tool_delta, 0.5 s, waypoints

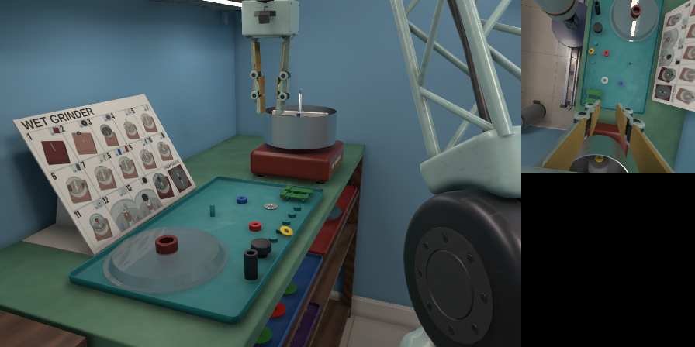R 24 152 1034, 0 100 0, -93 0 36, 38. Base. Camera 408, 0 31 95, 100 0 0

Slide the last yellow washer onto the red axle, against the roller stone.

R500500500500500500500 B499632501
